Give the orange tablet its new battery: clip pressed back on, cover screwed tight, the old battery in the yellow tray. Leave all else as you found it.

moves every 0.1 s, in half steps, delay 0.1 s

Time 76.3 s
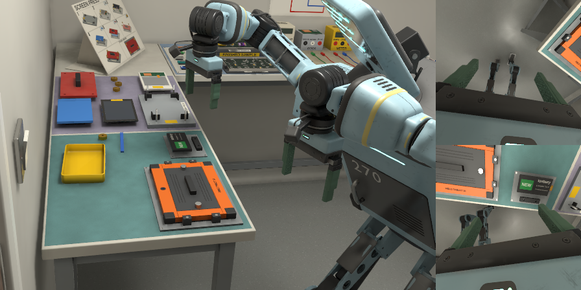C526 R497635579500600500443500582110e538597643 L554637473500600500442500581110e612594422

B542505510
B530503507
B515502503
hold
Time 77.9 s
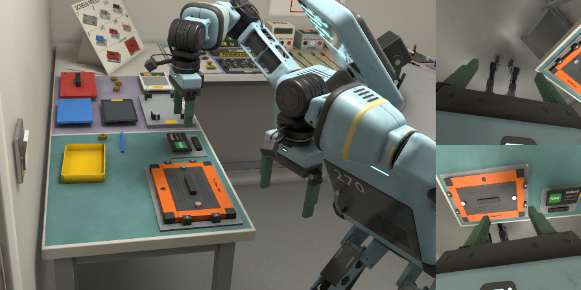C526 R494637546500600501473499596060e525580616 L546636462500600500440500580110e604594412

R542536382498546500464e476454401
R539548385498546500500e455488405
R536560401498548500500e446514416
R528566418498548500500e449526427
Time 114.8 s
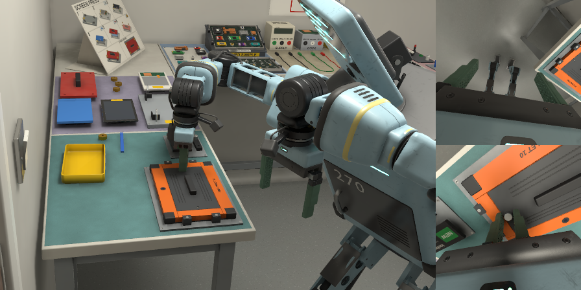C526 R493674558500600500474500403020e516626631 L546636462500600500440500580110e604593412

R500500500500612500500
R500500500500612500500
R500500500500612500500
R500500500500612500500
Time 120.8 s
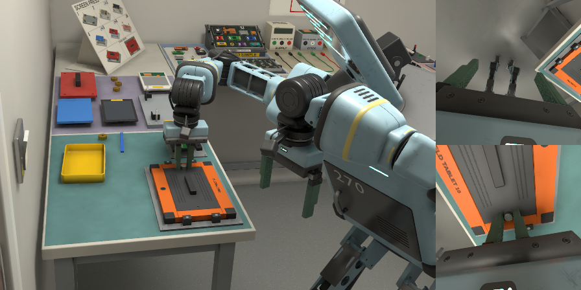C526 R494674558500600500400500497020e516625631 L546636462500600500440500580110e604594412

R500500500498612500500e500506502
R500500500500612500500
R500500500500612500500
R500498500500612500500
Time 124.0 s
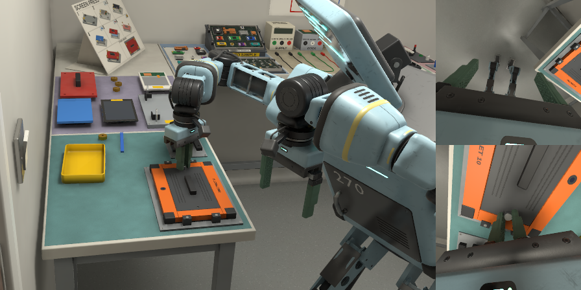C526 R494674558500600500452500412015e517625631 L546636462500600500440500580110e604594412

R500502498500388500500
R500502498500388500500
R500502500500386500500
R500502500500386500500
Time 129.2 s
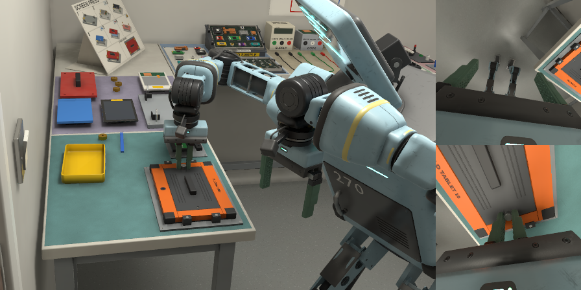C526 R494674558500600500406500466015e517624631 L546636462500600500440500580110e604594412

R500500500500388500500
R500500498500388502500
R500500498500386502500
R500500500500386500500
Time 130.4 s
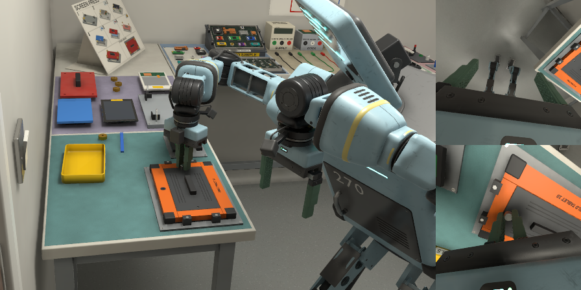C526 R494674558500600500581500441015e517625632 L546636462500600500440500580110e604594412

hold
hold
R500500500500548500510
R500500500500596500505
R500500500500610500500
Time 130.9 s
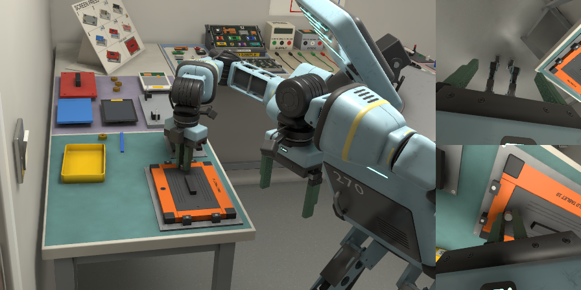C526 R494674558500600500564500423025e517625632 L546636462500600500440500580110e604594412

R500500500500612500500
R500500500500612500500
R500500500500612500500
R500500500500612500500
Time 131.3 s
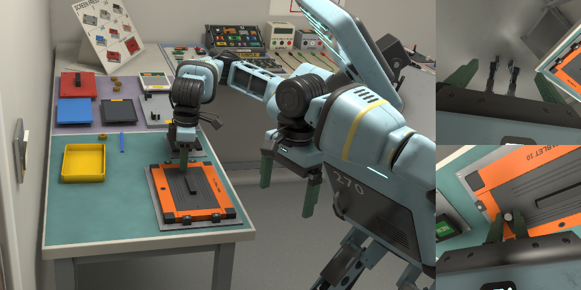C526 R494674558500600500485500401020e517624631 L546636462500600500440500580110e604594412

R500500500498612500500e498506500
R500500500498612500500
R500502500500614500500
R500500498500614500500
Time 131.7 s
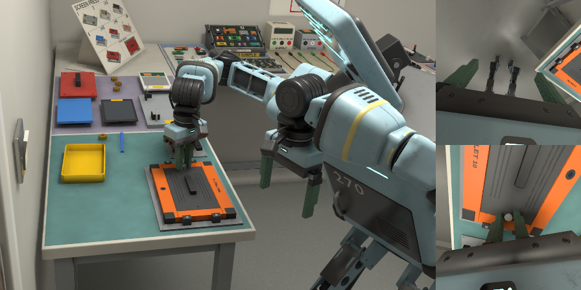C526 R494674558499600500416499446020e517625631 L546636462500600500440500580110e604594412

R500500500500612500500
R500500500500612500500
R500500500498612500500
R500500500498612500500
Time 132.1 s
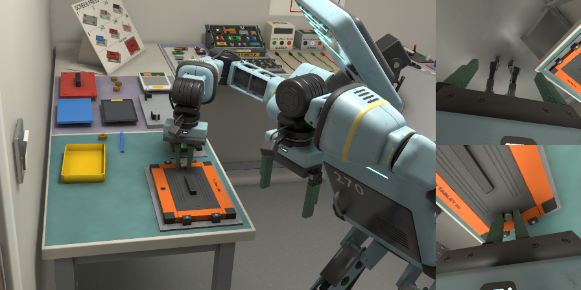C526 R494674558499600500404499529020e517624631 L546636462500600500440500580110e604594412

R500500500500612500500
R500500500500612500500
R500500500498612500500e498506500
R500500500498612500500
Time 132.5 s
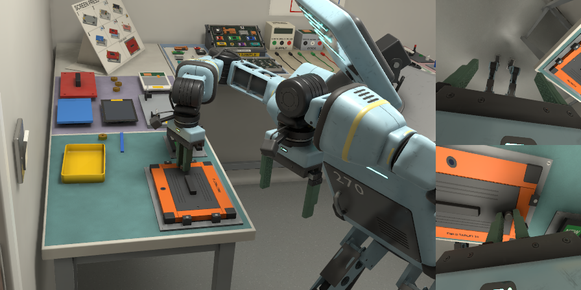C526 R493674558499600500459499591020e517624631 L546636462500600500440500580110e604594412

R500500502500612498500
R500500500500612500500
R500500500500612500500
R500500500498614500500
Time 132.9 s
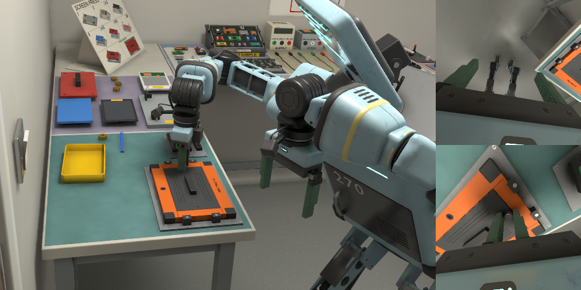C526 R494674558500600500541500591020e517624631 L546636462500600500440500580110e604594412

R500500500498614500500
R500500500500606500480
R500500500500536500500
R500500500500446500500
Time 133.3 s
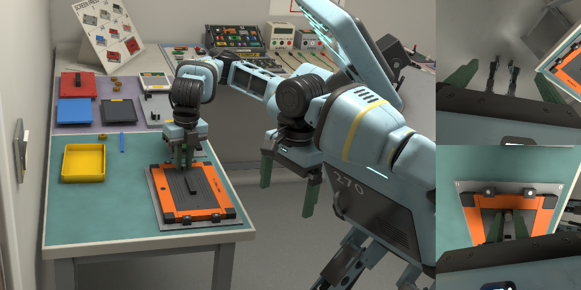C526 R494674558500600500593500537015e517624631 L546636462500600500440500580110e604594412

R500500500500400500500
R500500500500390500500e496506500
R500500500500390500500
R500500500500390500500
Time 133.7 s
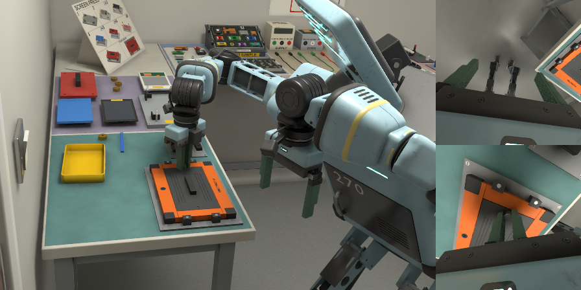C526 R494674558500600500545500589014e517625631 L546636462500600500440500580110e604594412

R500500498500388502500
R500500500500388500500
R500500500500390500500
R500500500500390500500
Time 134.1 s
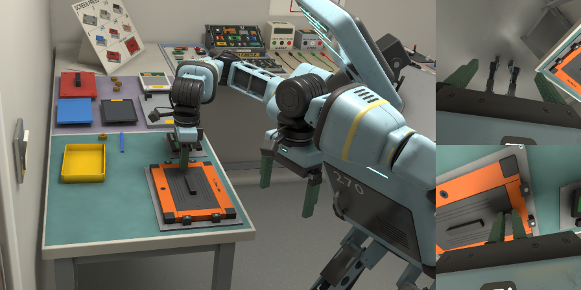C526 R494674558500600500463500593014e517625632 L546636462500600500440500580110e604594412

R500500500500388500500
R500500500502388502500
R500500500502390502500
R500500500500390500500
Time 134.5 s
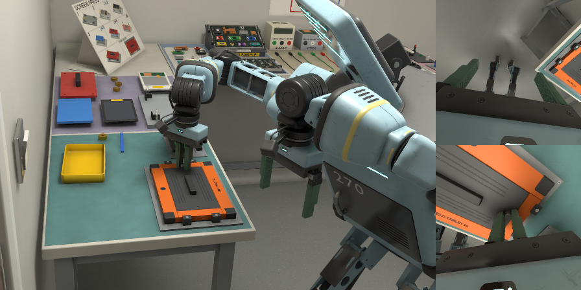C526 R494674558500600500406500534014e517624632 L546636462500600500440500580110e604594412

R500500500500390500500
R500500500502390500500
R500500500502388500500
R500500500500388500500e496508502
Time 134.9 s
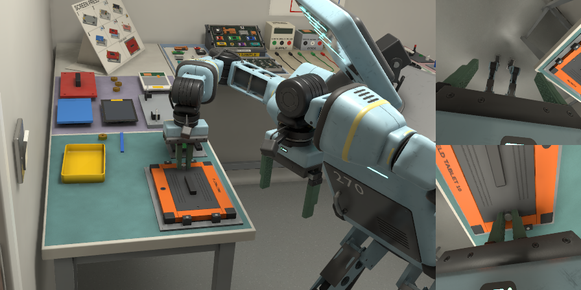C526 R494674558500600500412500453014e517624631 L546636462500600500440500580110e604594412

R500500500500390500500
R500502500500390500500
R500502500500390500500
R500502500500390500500
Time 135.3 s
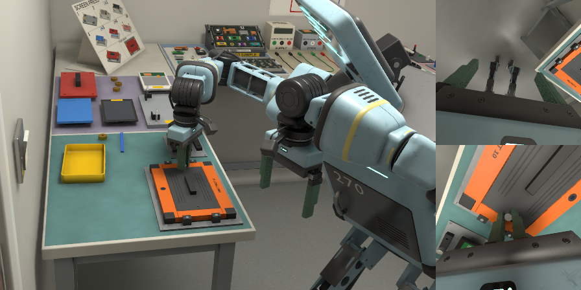C526 R494674558500600500476500403014e517625631 L546636462500600500440500580110e604594412

R500502500500388500500
R500500500500388500500
R500498500502390500500
R500496500500394500500
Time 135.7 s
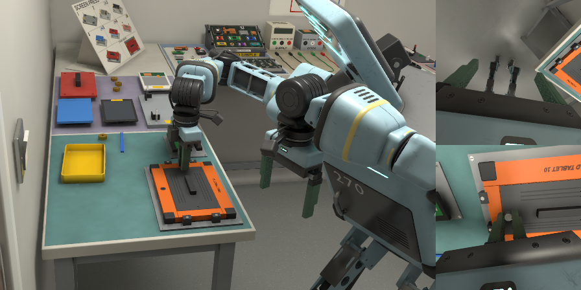C526 R494674558500600500557500418014e517624631 L546636462500600500440500580110e604594412

R500494500500426500500
hold
hold
R500502498500500500500
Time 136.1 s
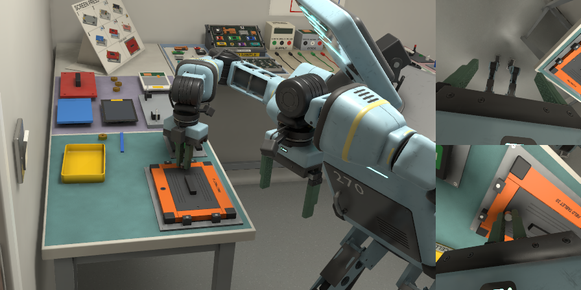C526 R494673558500600500586500449014e517624631 L546636462500600500440500580110e604594412

hold
R500498500
R500488504500512500500
R501474508500524500500
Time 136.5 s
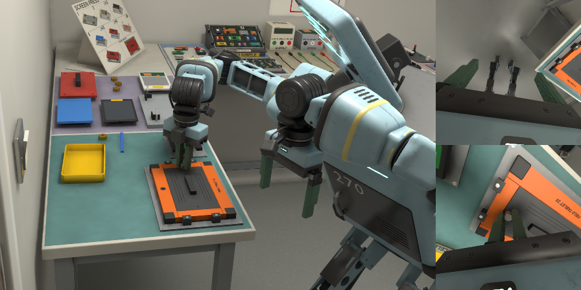C526 R494673558500600500586500448014e517624631 L546636462500600500440500580110e604594412

R507468531500536500500
R512472559500546500500
R519480588500550500500e556578548
R522488607500548500500e572592547
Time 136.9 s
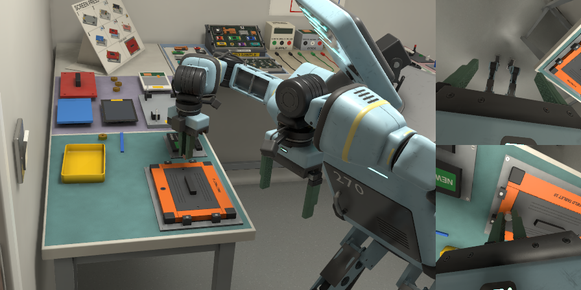C526 R496667567500600500567500425014e524635638 L546636462500600500440500580110e604594412

R522498605502544500500e576570542
R519502588502540500500e573534537
R518504578502540500500e575510537
R515508574502542500500e571506531
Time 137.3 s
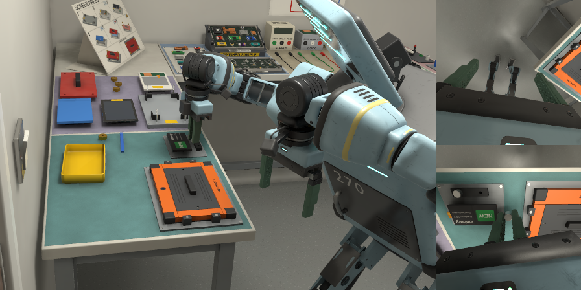C526 R500666588500600499539500408014e541645647 L546637462500600500440500580110e604594412

R514514566502544500500e566506525
R510522543500540500500e549500515
R504524522500532500500e537492514
R501514508500518500500
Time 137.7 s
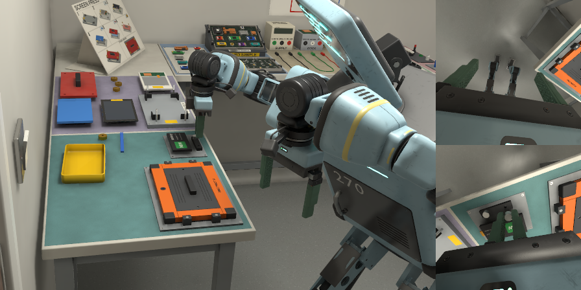C526 R503670600500600500508500400014e553645652 L546636462500600500440500580110e604594412

R500504502
R500500500
hold
R500502500
R500514498e506488503
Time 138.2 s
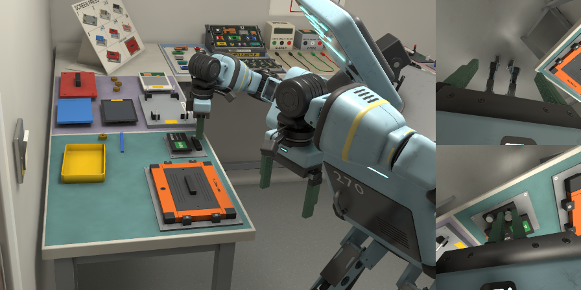C526 R503671601500600500503500400014e554645652 L546636462500600500440500580110e604594412

R502526498500500498500e513480507
R502526500e512480505
R500522500e512488505
R500514500e508492503
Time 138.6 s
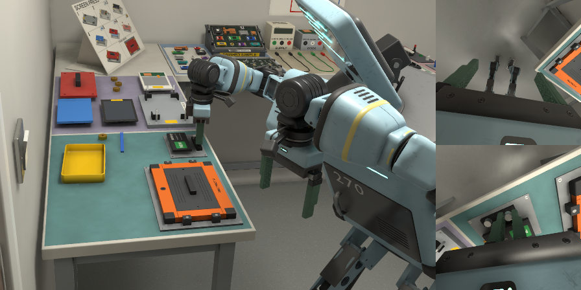C526 R503676601501600500503500400014e556641653 L546636462500600500440500580110e604594412

R500508500e506492503
Re504492502
hold
hold
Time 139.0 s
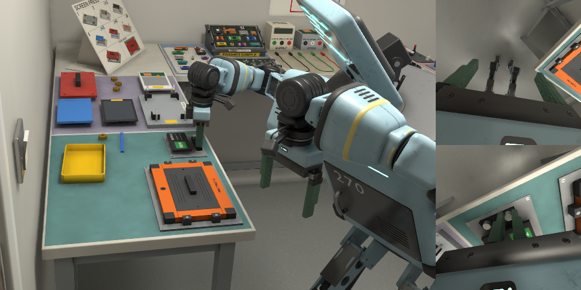C526 R503677601500600500503500400014e557640653 L546636462500600500440500580110e604594412

hold
R500500500
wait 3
R500500500500500500510
R500500500500500500509
hold
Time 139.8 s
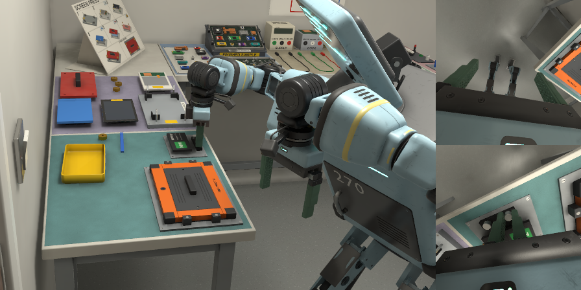C526 R503677601500600500503500400024e557640653 L546636462500600500440500580110e604594412

hold
R500498500
R500488500
R500476496500502500500
R500468476500514500500
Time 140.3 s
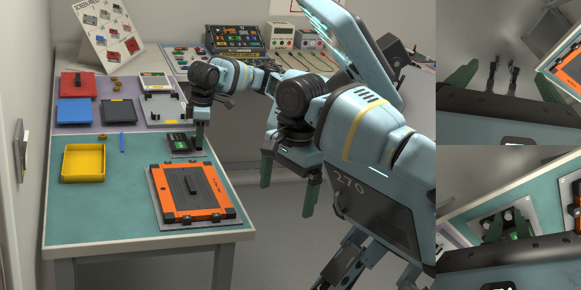C526 R503675601500600500503500400023e556640653 L546636462500600500440500580110e604594412

R497464449500528500505
R496470421500542500500
R494476399500552500500
R493484387500556500500
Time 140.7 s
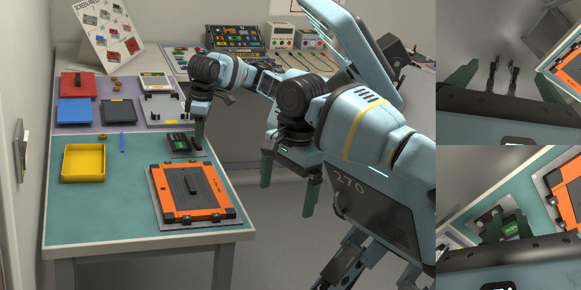C526 R503668588500600500478500402028e540635648 L546636462500600500440500580110e604594412

R493488383500556500500
R496492381498558500500
R496496381498558500500
R495498389498558500500
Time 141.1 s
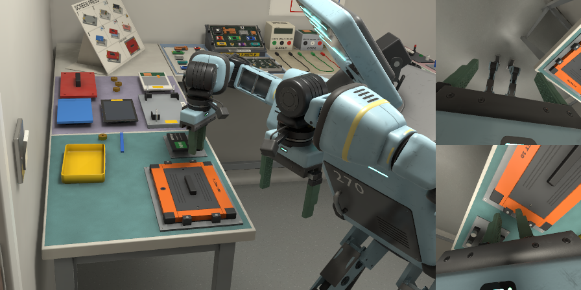C526 R501666562500600500440500420028e517627632 L546636462500600500440500580110e604594412

R494500401498556500500e430478417
R494502417498556500500
R497506431500556500500
R497510451500550500500
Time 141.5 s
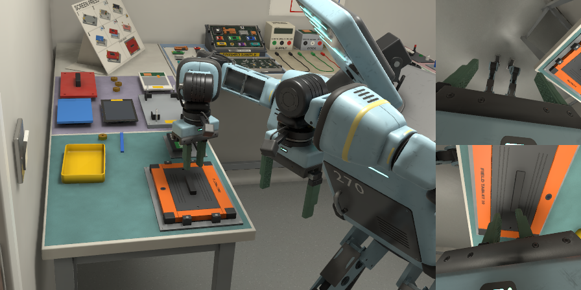C526 R500666541500600500412500453028e504622615 L546636462500600500440500580110e604594412

R499512470498540500500
R499510488498524500500
hold
hold
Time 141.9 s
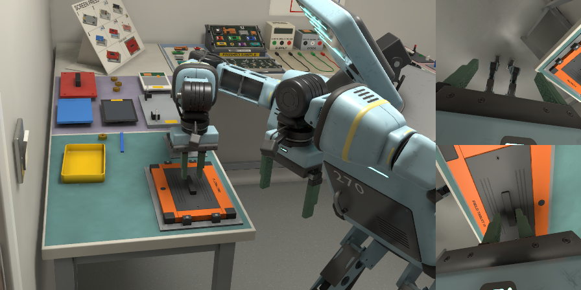C526 R500668535500600500403500476028e502621612 L546636462500600500440500580110e604594412

hold
R498512502
R498524502
R498528502
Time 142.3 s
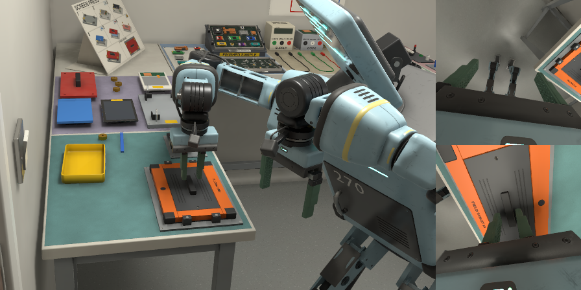C526 R499670535500600500403500476028e503622612 L546636462500600500440500580110e604594412

R500524500
R500514500
R500508500
hold
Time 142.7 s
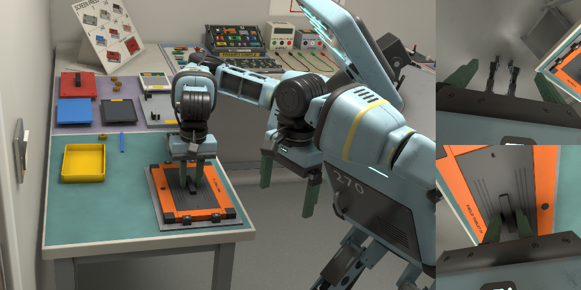C526 R499674535500600500403500475028e503623612 L546636462500600500440500580110e604594412

hold
R500500500500500500472
hold
hold
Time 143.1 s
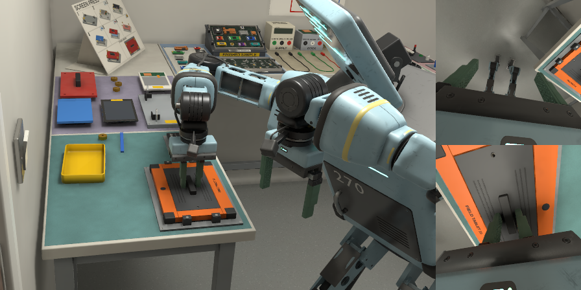C526 R499675535500600500403500475016e503623612 L546636462500600500440500580110e604594412

hold
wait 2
R500484500
R496470498e498496498
R477466488e492494481
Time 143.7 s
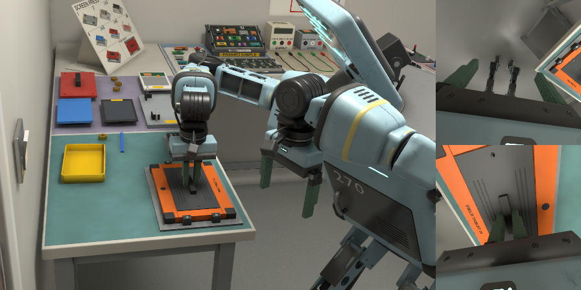C526 R499672535500600500403500475015e502623612 L546636462500600500440500580110e604594412

R454468475e485492468
R431474463
R416484456
R406492453
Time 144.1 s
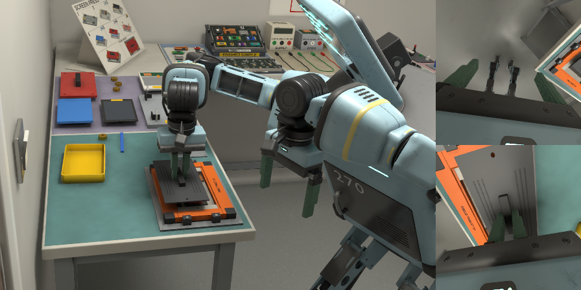C526 R488666529501600500403501475015e498620603 L546636462500600500440500580110e604594412

R404500450
R410508453
R420518458
R439530470
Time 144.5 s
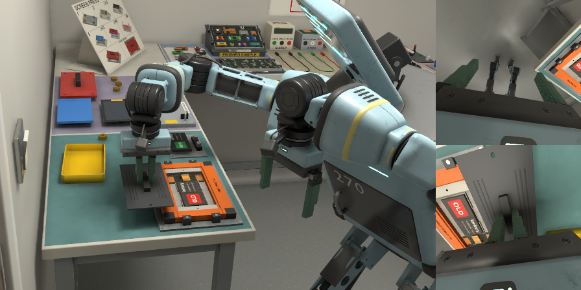C526 R468667519501600500403501475015e494619589 L546636462500600500440500580110e604594412

R462540480
R483540490
R494532497
R500518500
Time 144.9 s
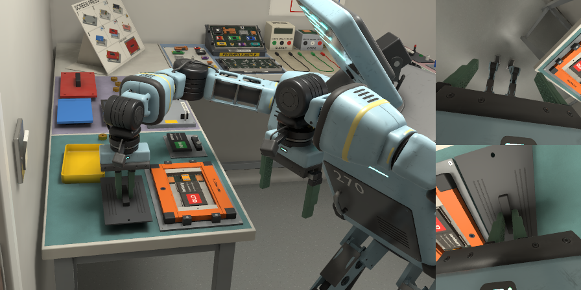C526 R460675515500600500403500475015e493621585 L546636462500600500440500580110e604594412

hold
hold
hold
R498506502
R498514504500500502500
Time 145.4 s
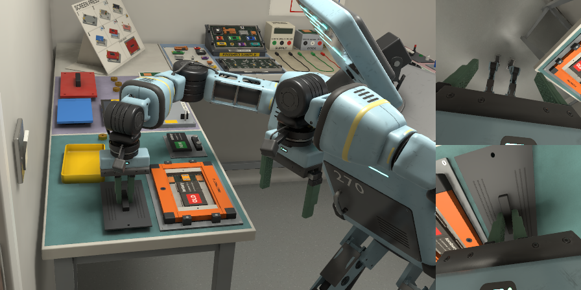C526 R460676515500600500403500475015e493622585 L546636462500600500440500580110e604594412

R498516502
R500512500
R500508500
R500506500
